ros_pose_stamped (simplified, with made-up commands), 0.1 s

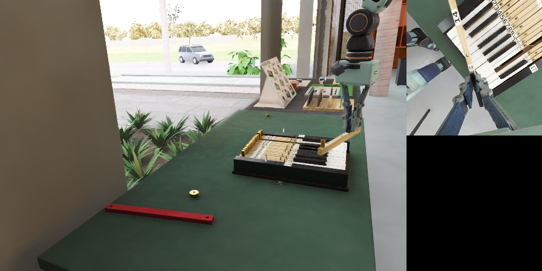R 306 -223 129, 0 0 -100, 93 -37 0, 9. Base. Camera 319 727 405, 42 -85 -32, -90 -43 -5
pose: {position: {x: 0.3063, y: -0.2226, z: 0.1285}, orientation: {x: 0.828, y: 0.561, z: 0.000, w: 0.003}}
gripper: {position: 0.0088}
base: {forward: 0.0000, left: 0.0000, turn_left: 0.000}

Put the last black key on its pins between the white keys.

pose: {position: {x: 0.3414, y: -0.2348, z: 0.1284}, orientation: {x: 0.915, y: 0.404, z: 0.002, w: 0.004}}
gripper: {position: 0.0000}
base: {forward: 0.0001, left: -0.0001, turn_left: 0.000}
